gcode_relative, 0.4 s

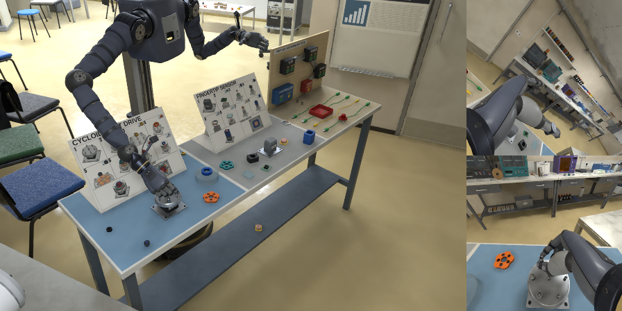R 450 -551 101, 36 46 -81, 81 -58 3, 0, tips 15 36 125, 16 59 126, 6 44 70, -10 41 62, -22 39 56. L 461 166 465, 35 -93 -7, -94 -35 -6, 96, tips 15 12 123, 21 -106 124, 4 -106 125, -13 -107 122, -28 -104 102. Base. Camera 1084 -1415 963, -34 76 -56, 91 42 1

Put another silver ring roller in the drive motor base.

T1 G91 G1 X0.1 Y-0.1 Z-9.2 A0.0 B0.0 C0.0 S0.0
